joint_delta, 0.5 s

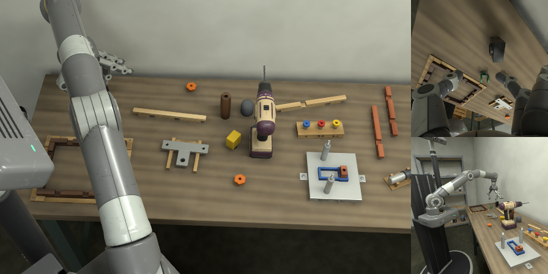R joints -67 55 3 43 -42 113 40, 331 632 120, -2 -17 -98, 99 -14 0, 72, tips 0 -48 176, 30 125 157, 0 46 178, -30 125 157. Torso joints 688. Base. Camera -69 -349 1282, 38 43 -82, 74 -67 -1

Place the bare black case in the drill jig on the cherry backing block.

R519540453422565552790501t500500500i500499500m500500500r500499500 B500500500
